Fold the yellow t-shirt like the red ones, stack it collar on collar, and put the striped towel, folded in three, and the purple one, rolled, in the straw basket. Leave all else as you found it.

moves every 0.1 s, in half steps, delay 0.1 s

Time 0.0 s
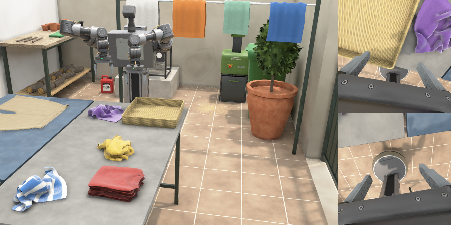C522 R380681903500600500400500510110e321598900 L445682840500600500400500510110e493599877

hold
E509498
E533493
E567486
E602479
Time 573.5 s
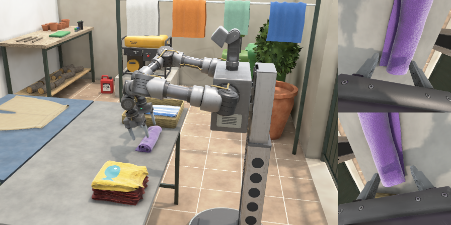C522 R472714742524597491404525515076e496619788 L464715701526596500595474482076e471622648

R510500498504502524500e510484523 L508500497504498526500
R510500498504500524508 L510500496506498523508
R510502496504500522500 L510502498504500522500
R508502499503502518500 L510502500503500518500
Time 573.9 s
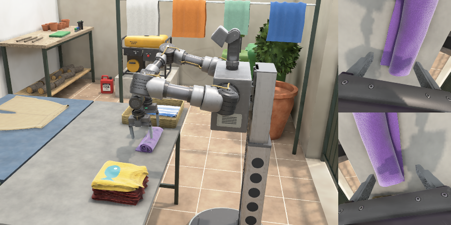C522 R474714741507600494402508517096e498616792 L466715701509600504598492482096e470621643

R506502501502502512500 L506502501502500512500
R504500499501500508500 L504502499501498506500
hold
R502500498500500502503 L502500498500500502503
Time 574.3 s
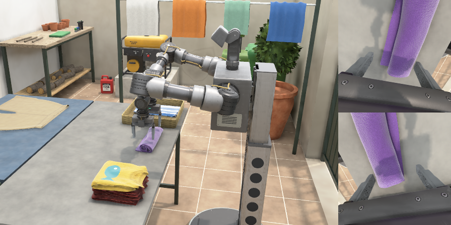C522 R475714741499600495402500517096e499616793 L467715701501600505599500483096e470620642

hold
L500500500
hold
hold
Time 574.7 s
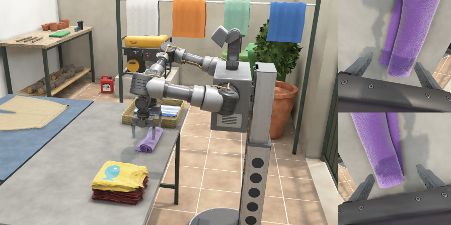C522 R475714741498600495402499518099e499616793 L467715700500600505598501483099e470620642

hold
R504500499 L506500499
R508500501 L512500498500500502500
R514502500501500504500 L520500497501500504500e502492498
R518504497501500506500 L526502496501500506500
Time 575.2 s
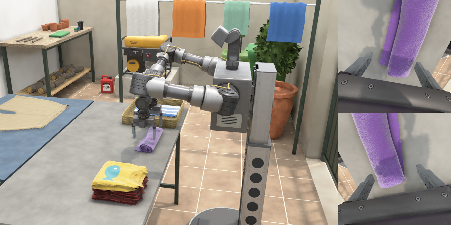C522 R476715741498600495402499518099e499616794 L469715700499600505598501483099e470620641

R520506497501500508500 L528504497501500508500
R516510497501500508500 L524506498503500508500
R512520498501500506500 L514516498501500506500
R506528499501500506500 L506526499501500506500
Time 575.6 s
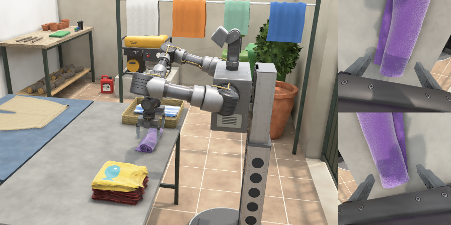C522 R479716740493600496402493518099e499618794 L474716700494600507598507483099e470620641

R502532500 L502532500
R502534500501500504500 L502534500501498504500
R500530500 L500532500
R502526500 L502526500
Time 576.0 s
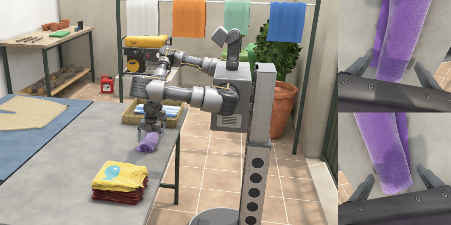C522 R480723740490599497402490517099e498623793 L474723700491599507598510484099e470626643

R500518500 L500516500
R500510500500500500486e497504496 L500510500500502500486
R500506500e500496498 L500506500
R500504500e500498498 L500504500
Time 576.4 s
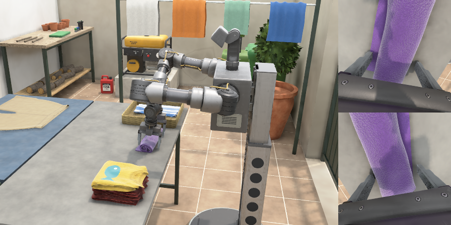C522 R480726740490599497402490517087e497624793 L474726700491599507598510483099e469628643

hold
L500500500
hold
R500500500500500500485 L500500500500500500485
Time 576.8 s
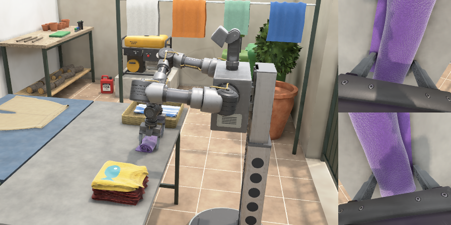C522 R480727740490599497402490517085e497625793 L474727700491599507598510483085e469628643

hold
R502502500 L500500500
hold
R500500500
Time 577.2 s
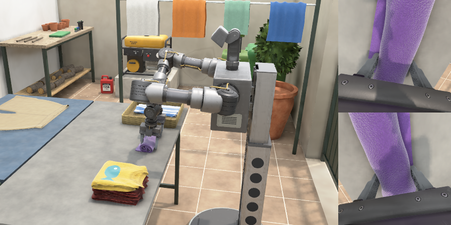C522 R480727740490599497402490517070e497625793 L474727700491599507598510483070e469628643

R500500500500500500490 L500500500500500500490
R500500500500500500490 L500500500500500500490
R500502500500500500493 L500502500500500500493
hold
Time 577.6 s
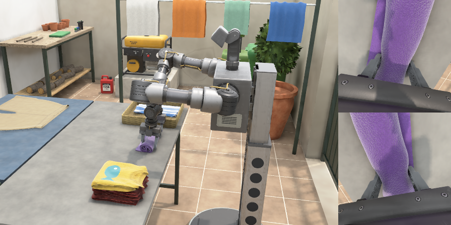C522 R480727740490599497402490517060e497625793 L474727700491599507598510483060e469628643

hold
hold
R500500500500500500490 L502500498500500500490
hold
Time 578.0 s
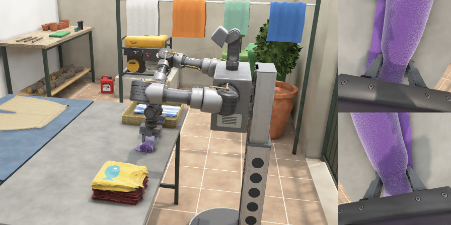C522 R480727740490599497402490517047e497625793 L474727700491599507598510483046e469628643

R500502500500500500497 L500500500500500500497
hold
R500502500500500500490 L500502500500500500490
hold
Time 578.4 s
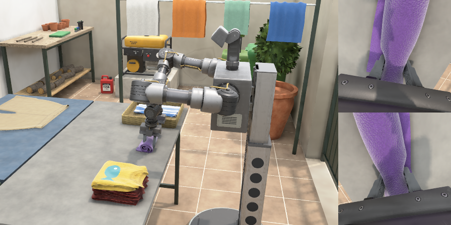C522 R480727740490599497402490517035e497625793 L474727700491599507598510483035e469628643

hold
hold
R500502500500500500493 L500502500500500500492
hold
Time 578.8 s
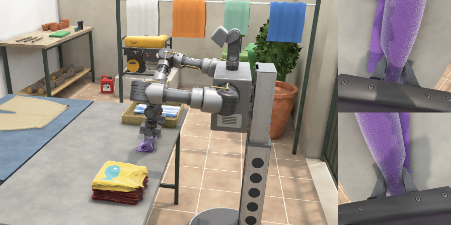C522 R480727740489599497402490518027e497625793 L474727700491599507598510483027e469629643

hold
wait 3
R500500500 L500500500
R500494500 L500494500
R500488500500498500500 L500488500500498500500
